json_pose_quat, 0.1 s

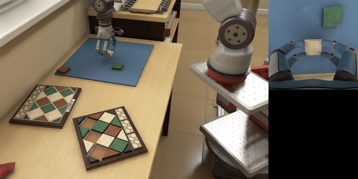R 668 -453 49, 0 0 -100, 72 70 0, 40, tips 19 -28 131, 18 28 130, -18 28 130, -18 -28 130. Base. Camera 1085 645 670, -37 -72 -59, -89 46 0
{"arm": {"position": [0.668, -0.453, 0.049], "rotation": [0.001, -0.388, -0.922, -0.002], "gripper": 0.040, "thumb": [0.019, -0.028, 0.131], "index": [0.018, 0.028, 0.130], "middle": [-0.018, 0.028, 0.130], "ring": [-0.018, -0.028, 0.130]}, "base": [0.000, 0.000, 0.000]}

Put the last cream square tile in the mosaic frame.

{"arm": {"position": [0.685, -0.425, 0.057], "rotation": [0.002, -0.392, -0.920, -0.002], "gripper": 0.025, "thumb": [0.019, -0.024, 0.129], "index": [0.018, 0.023, 0.129], "middle": [-0.018, 0.022, 0.129], "ring": [-0.018, -0.023, 0.129]}}
